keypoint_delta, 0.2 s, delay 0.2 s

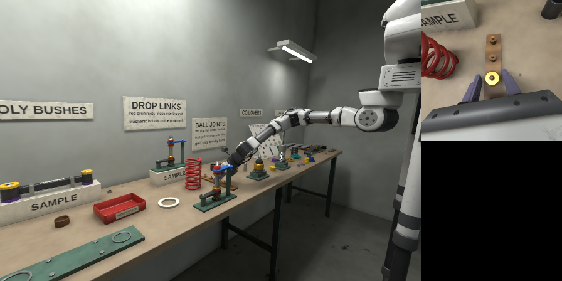R 46 352 985, -53 77 36, 56 0 83, 45. Base. Camera 1119, 0 15 99, 100 -2 0

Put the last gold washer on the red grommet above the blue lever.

R500500500523500533478500467
